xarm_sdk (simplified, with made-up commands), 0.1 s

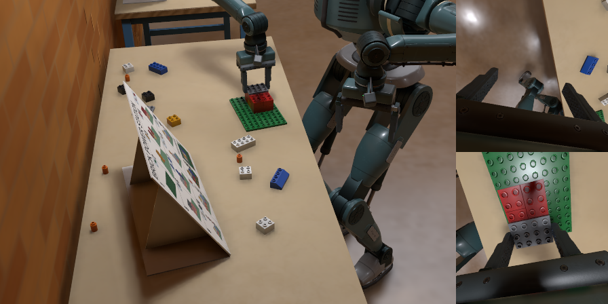R 287 -155 57, 0 0 -100, 94 -33 0, 63. L 371 379 199, 0 1 -100, 51 -86 -1, 110. Base. Camera 1271 1176 977, -45 -69 -58, -82 57 -4
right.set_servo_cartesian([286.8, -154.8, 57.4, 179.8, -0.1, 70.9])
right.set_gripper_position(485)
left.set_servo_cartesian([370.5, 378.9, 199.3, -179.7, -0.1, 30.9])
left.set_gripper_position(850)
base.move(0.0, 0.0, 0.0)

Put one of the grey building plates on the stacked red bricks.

right.set_servo_cartesian([286.7, -154.8, 58.4, 179.8, -0.2, 70.9])
right.set_gripper_position(601)
left.set_servo_cartesian([370.5, 378.8, 199.1, -179.7, -0.1, 30.9])
base.move(-0.2, 0.0, 0.0)
